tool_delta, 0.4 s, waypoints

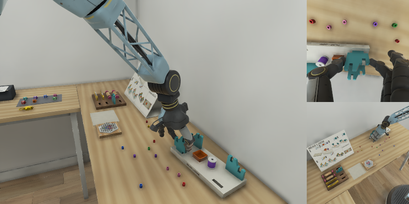R 119 452 660, 29 94 18, -53 0 85, 63, tips 0 -45 176, 30 94 177, 0 42 178, -30 102 174. Base. Camera 529, 1 40 92, 100 -2 0

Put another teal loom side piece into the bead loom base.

R504500510500500500485t500524495i500500500m500465490r500506496 B500500500
